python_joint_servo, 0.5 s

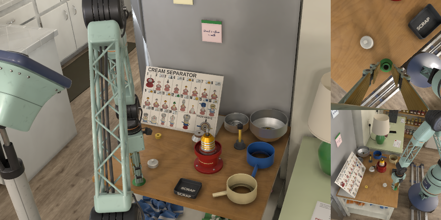R joints 3 33 134 1 13 75, 570 -30 784, 0 0 -100, -98 -19 0, 46. Torso joints 24. Base. Camera -825 -172 1992, 84 0 -54, -6 -100 -8
arm.servo_j([0.056, 0.579, 2.338, 0.009, 0.230, 1.314])
arm.gripper.move(0.046)
torso.move(0.024)
base.move(0.000, 0.000, 0.000)

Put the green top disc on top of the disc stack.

arm.servo_j([0.056, 0.581, 2.338, 0.009, 0.226, 1.314])
arm.gripper.move(0.024)
